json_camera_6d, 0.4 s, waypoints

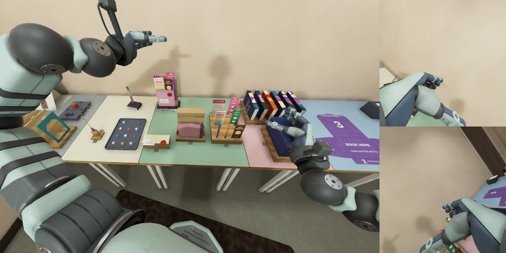R 276 -31 409, -52 -64 57, 85 -42 30, 81, tips 13 -10 103, 18 89 104, 3 90 105, -11 90 102. L -101 -265 394, 81 -39 43, 58 54 -61, 81, tips 13 10 103, 18 -89 104, 3 -89 105, -11 -90 102. Base. Camera 673, 0 -66 -75
{"right": {"position": [0.276, -0.031, 0.409], "rotation": [-0.045, -0.644, -0.764, 0.855, -0.420, 0.304], "gripper": 0.081, "thumb": [0.013, -0.010, 0.103], "index": [0.018, 0.089, 0.104], "middle": [0.003, 0.090, 0.105], "ring": [-0.011, 0.090, 0.102]}, "left": {"position": [-0.101, -0.265, 0.394], "rotation": [-0.003, -0.751, -0.660, 0.581, 0.536, -0.612], "gripper": 0.081, "thumb": [0.013, 0.010, 0.103], "index": [0.018, -0.089, 0.104], "middle": [0.003, -0.089, 0.105], "ring": [-0.011, -0.090, 0.102]}, "base": [0.000, 0.000, 0.000]}

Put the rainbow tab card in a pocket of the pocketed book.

{"right": {"position": [0.275, -0.031, 0.409], "rotation": [-0.045, -0.644, -0.764, 0.855, -0.420, 0.304], "gripper": 0.081, "thumb": [0.013, -0.010, 0.103], "index": [0.018, 0.089, 0.104], "middle": [0.003, 0.090, 0.105], "ring": [-0.011, 0.090, 0.102]}, "left": {"position": [-0.103, -0.265, 0.394], "rotation": [-0.003, -0.751, -0.660, 0.581, 0.536, -0.612], "gripper": 0.081, "thumb": [0.013, 0.010, 0.103], "index": [0.018, -0.089, 0.104], "middle": [0.003, -0.089, 0.105], "ring": [-0.011, -0.090, 0.102]}, "base": [0.003, -0.005, 0.018]}
